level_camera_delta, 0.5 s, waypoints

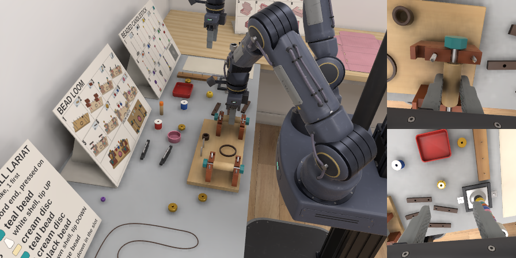R 96 582 1296, -1 100 0, 29 0 96, 60. L 169 747 1020, 0 100 0, 18 0 98, 23. Base. Camera 813, 3 62 79, 100 -4 0

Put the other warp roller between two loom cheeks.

R500500500 L500500500500500500515 B500500500
